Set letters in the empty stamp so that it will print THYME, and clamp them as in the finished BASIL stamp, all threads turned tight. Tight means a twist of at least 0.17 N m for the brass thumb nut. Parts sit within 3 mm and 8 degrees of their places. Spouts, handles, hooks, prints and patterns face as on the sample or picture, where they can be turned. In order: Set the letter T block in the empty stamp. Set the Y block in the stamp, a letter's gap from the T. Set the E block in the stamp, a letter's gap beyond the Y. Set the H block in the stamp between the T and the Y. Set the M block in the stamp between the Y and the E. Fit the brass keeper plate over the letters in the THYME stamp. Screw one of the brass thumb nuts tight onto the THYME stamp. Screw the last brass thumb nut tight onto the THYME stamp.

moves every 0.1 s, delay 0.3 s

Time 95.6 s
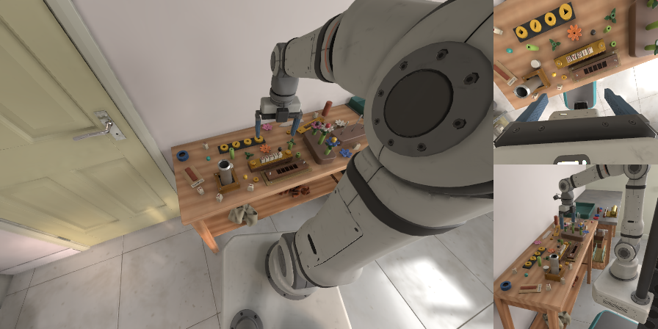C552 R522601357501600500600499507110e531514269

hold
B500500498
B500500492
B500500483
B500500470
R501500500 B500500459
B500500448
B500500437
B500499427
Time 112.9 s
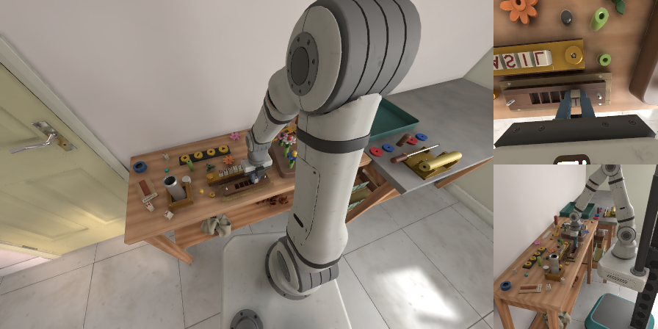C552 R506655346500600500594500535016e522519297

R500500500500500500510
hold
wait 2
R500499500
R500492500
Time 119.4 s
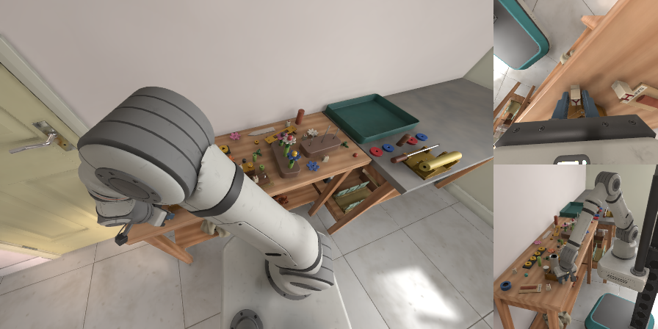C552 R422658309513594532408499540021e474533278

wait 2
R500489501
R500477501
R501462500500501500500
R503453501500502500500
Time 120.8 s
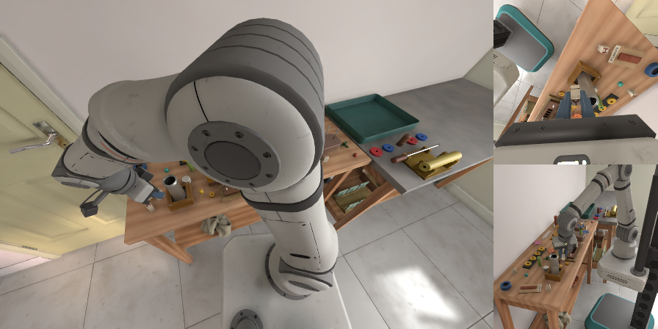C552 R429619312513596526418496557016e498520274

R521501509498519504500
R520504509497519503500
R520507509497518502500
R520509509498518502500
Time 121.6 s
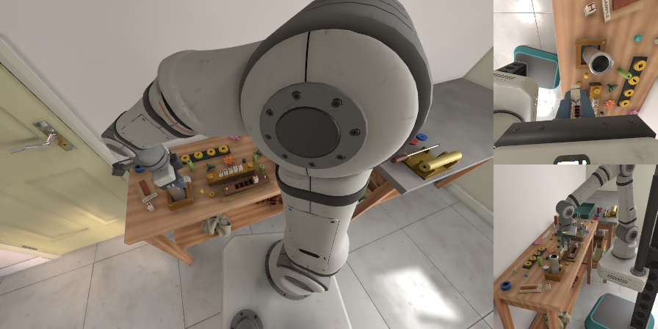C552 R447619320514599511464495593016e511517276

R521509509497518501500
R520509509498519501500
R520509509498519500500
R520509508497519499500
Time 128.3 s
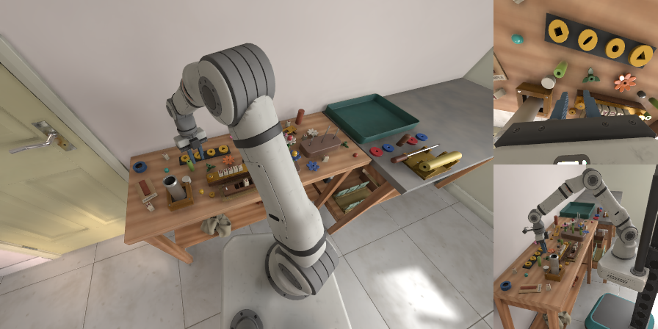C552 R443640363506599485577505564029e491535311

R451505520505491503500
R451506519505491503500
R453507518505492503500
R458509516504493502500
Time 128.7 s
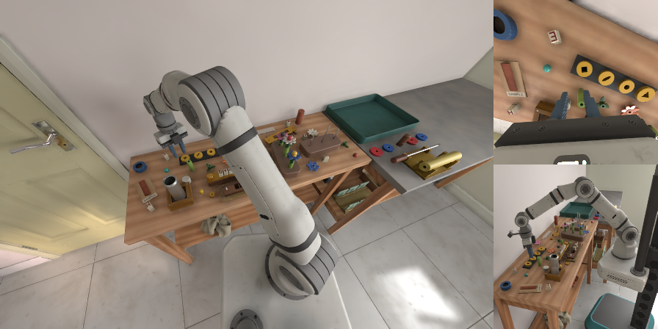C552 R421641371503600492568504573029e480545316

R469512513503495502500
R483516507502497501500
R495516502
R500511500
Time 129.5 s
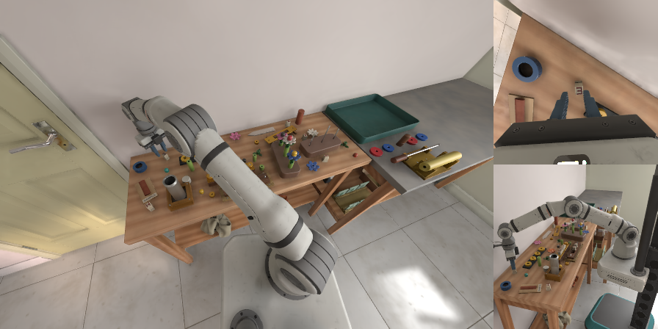C552 R397650380500600500556500583029e465566322

hold
hold
R500500500
hold
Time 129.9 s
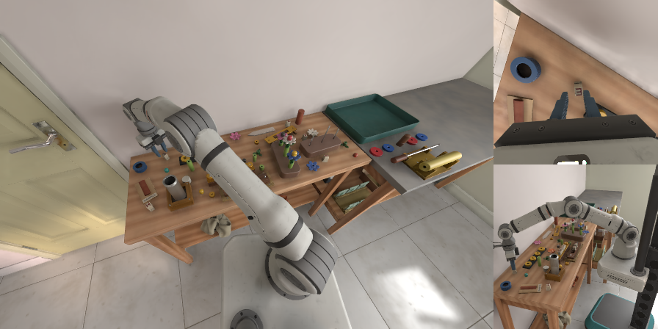C552 R397651380500600500557500583029e465566322

hold
R501504503
R502509506
R502513505
R501513502
R500512501
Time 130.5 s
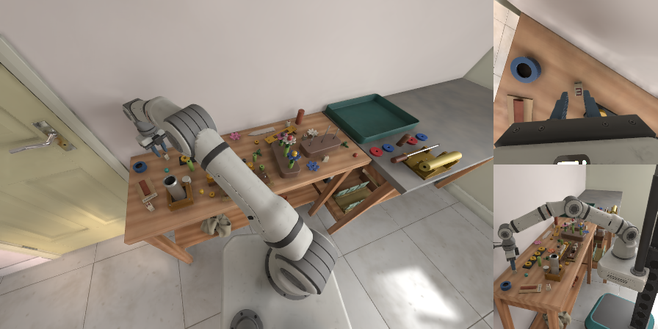C552 R397652381500600500557500582029e464567323

R500510500
R500506500
hold
hold
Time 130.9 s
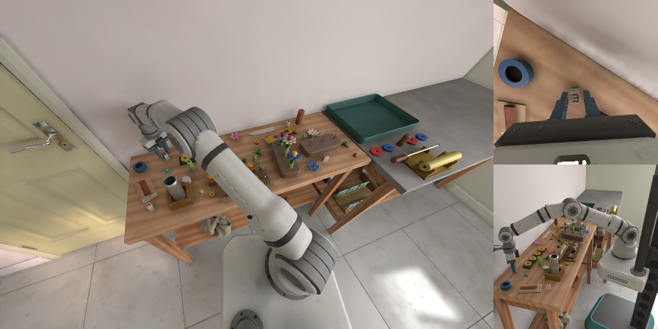C552 R397657382500600500557500582029e464569324

R500500500500500500481
hold
hold
hold
hold
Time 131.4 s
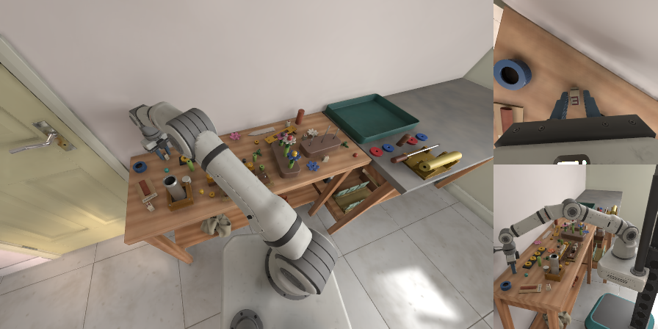C552 R397658382500600500557500582029e464570324

hold
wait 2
R500490500
R501479499
R507468496500501500500
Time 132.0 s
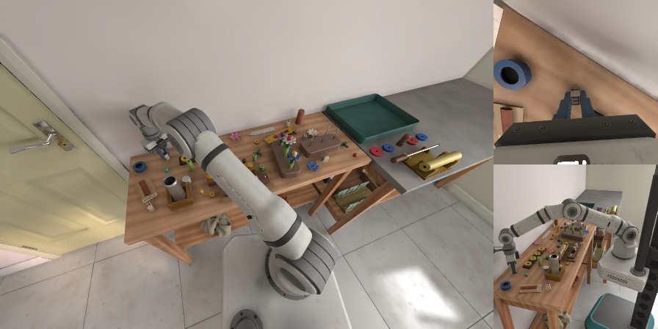C552 R397658382500600500557500582016e464570324

R515463492500503500500
R528469486500506500500
R540479480500508500500
R546484478500509500500
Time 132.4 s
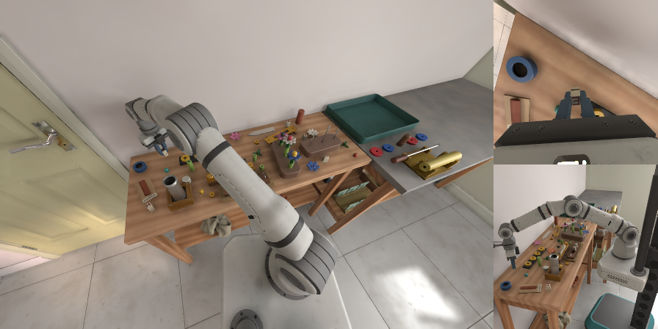C552 R401646381500600501558500581016e468562321

R546484478500509499500
R546488477500509499500
R546493477500509499500
R547496477499510500500
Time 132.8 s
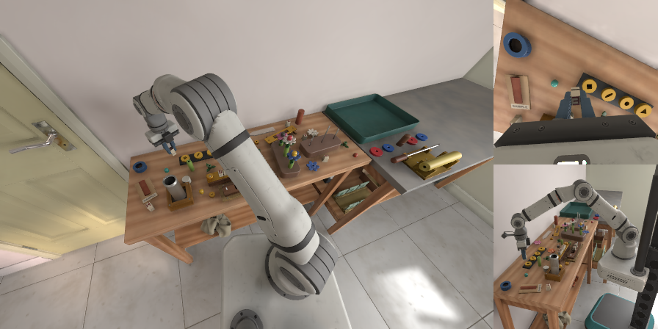C552 R419639372499600501568500573016e481542313

R547498477499510500500
R547501477500509500500
R547503477500509499500
R547504477500509499500
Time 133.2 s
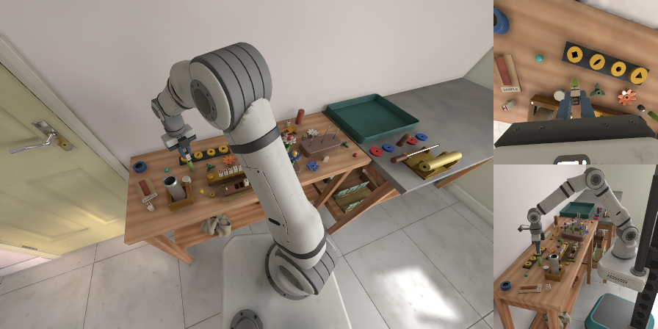C552 R436637363499600501577500564016e491532307

R547504477500510499500
R547504477500510500500
R547504477499509500500
R547504477499509500500
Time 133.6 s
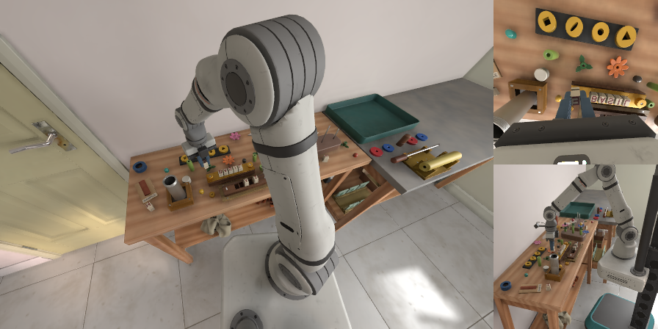C552 R459638352500600501586499551016e506522296

R545505478500509499500
R538510481500507499500
R527516487500505499500
R514520494500503500500
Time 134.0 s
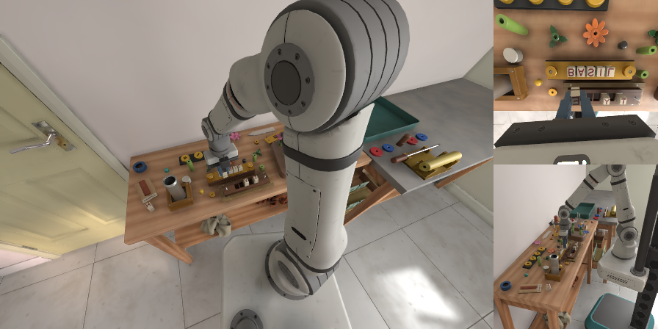C552 R477640343499600501591500541016e515518289

R504519498
R500513500
R500507500
hold
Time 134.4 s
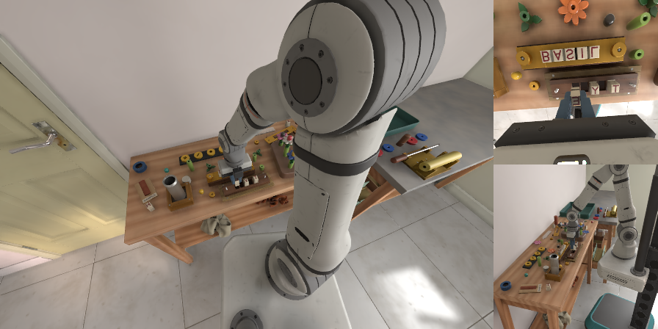C552 R487647338500600501594500535016e518517287

R500501500
hold
hold
hold
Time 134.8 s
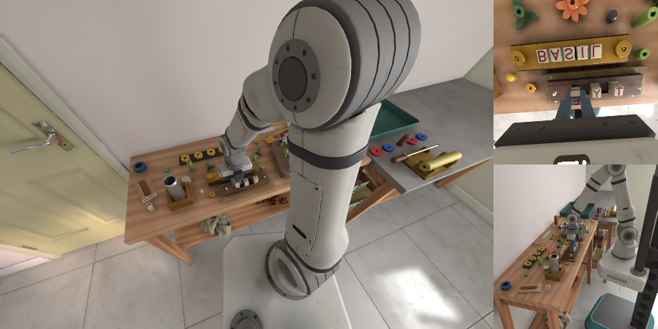C552 R487650338500600501594500535016e517518290

R500502501
R499505501
R499508501
R500508500
R500508500
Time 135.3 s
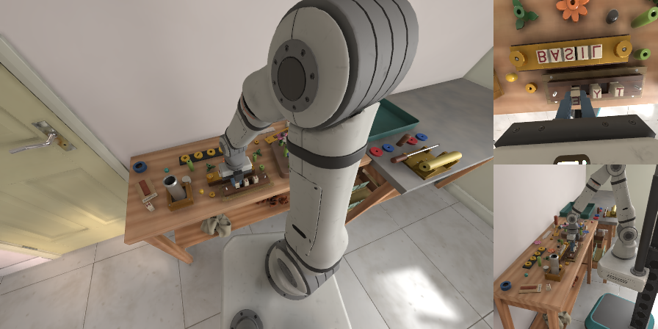C552 R487651339500600501594500535016e516518290

R500508500
R500504500
hold
hold
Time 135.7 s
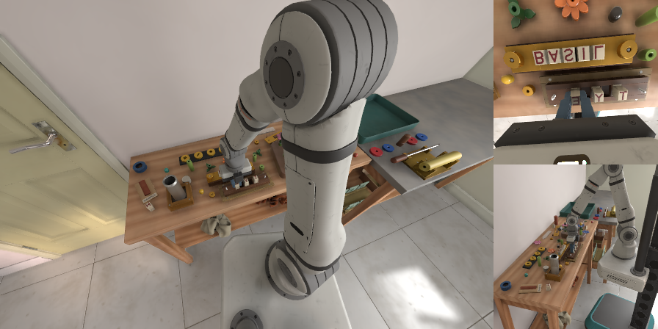C552 R486654339500600501594500535016e514519294

R500500500
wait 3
R500500500500500500510
R500500500500500500509
hold
hold
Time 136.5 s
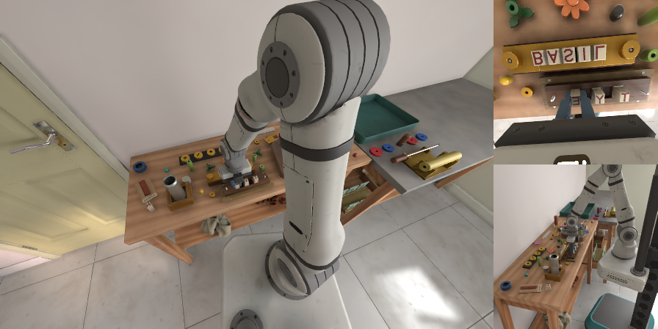C552 R486655339500600501594500535016e514519294

R500496500
R500487500
R495477498500503500507
R483469495500507500500
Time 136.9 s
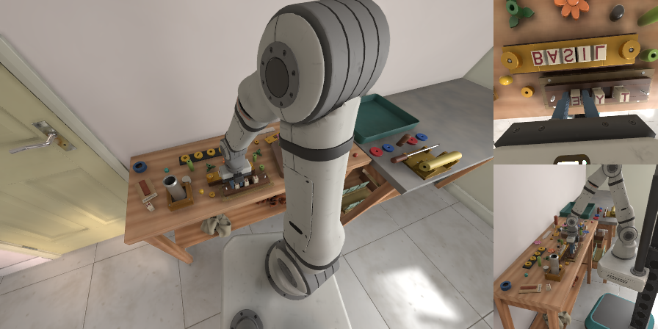C552 R486655339500600501594500535025e514520294

R470465492500511500500
R461467490500515500500
R457469489499517500500
R456470489499517500500
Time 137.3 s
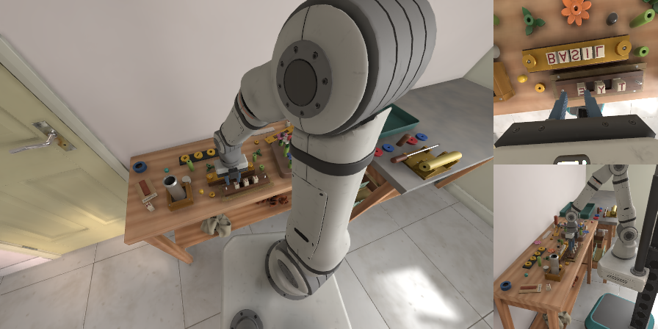C552 R480642337500600501597500526032e518517285

R455470488500517501500
R455470488500518501500
R455473488499518500500
R454479488499518500500
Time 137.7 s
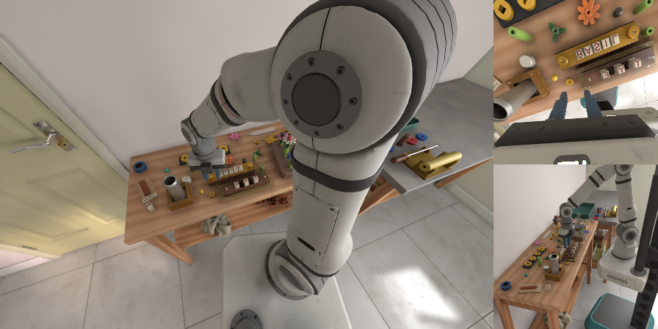C552 R463630333500600501600500504032e517516281

R453486488500518501500
R453493488500519501500
R452499488499519501500
R451501488499519500500
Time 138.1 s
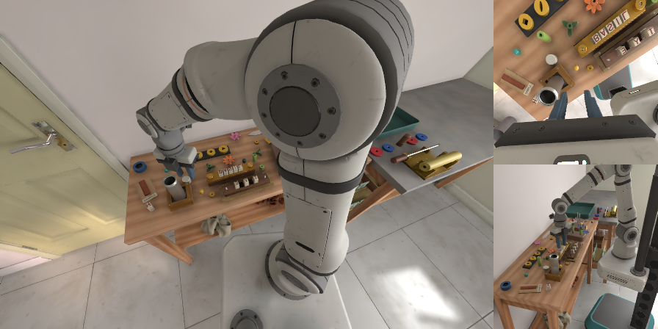C552 R444620328500600501597500477032e511517280

R454506488500518500500
R459518489500516501500
R464531490500514501500
R469541492500513500500
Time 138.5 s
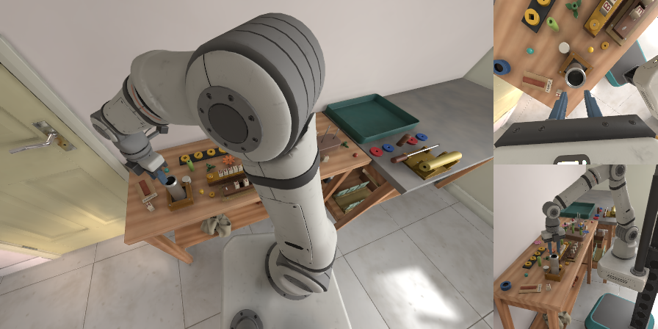C552 R423619322500600500587500451032e499521283

R473545493500511500500
R477543494500509501500
R483537495500507501500
R491529498
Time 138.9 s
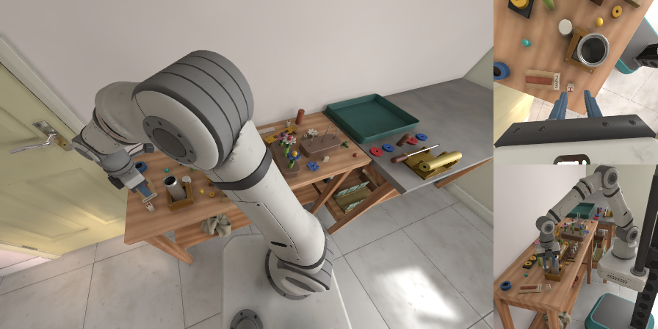C552 R408633318501600501575500434032e484528286

R498521500500501501500
R501512500
R500505500
hold
